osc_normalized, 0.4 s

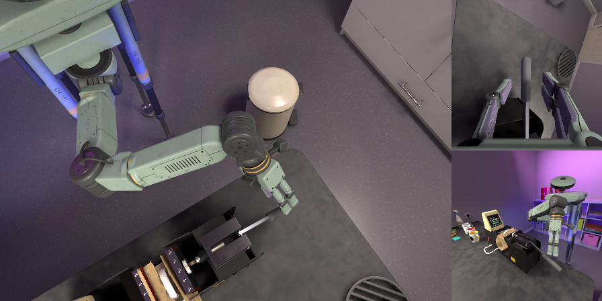R 809 232 182, 47 19 -86, 83 24 51, 56. Camera 920 19 1044, -30 18 -94, 52 85 0

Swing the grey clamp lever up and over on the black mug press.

[0.147, 0.063, -0.281, -0.001, -0.005, 0.000, 0.36]
